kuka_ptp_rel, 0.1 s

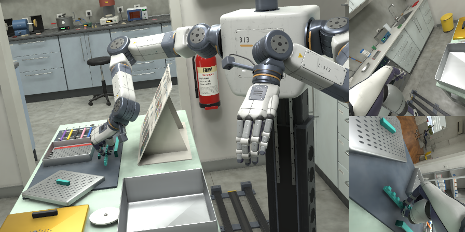R joints 31 86 -64 121 34 -96 91, 320 -532 38, -42 -28 -86, 55 -83 0, 0, tips 15 37 125, 16 55 126, 7 44 65, -9 40 59, -20 38 54. L joints 65 33 -46 102 42 -98 45, 615 165 248, 0 0 -100, -100 0 0, 96, tips 15 12 123, 21 -106 124, 4 -106 125, -13 -107 122, -28 -104 102. Torso joints 750. Base. Camera 1487 538 631, -80 -52 -30, -51 85 -11

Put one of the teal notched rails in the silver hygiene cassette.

R: PTP_REL {A1 0.57, A2 1.87, A3 0.74, A4 1.20, A5 0.56, A6 0.85, A7 -1.91}
L: PTP_REL {A1 0.02, A2 -0.05, A3 -0.03, A4 -0.05, A5 -0.02, A6 0.00, A7 0.00}
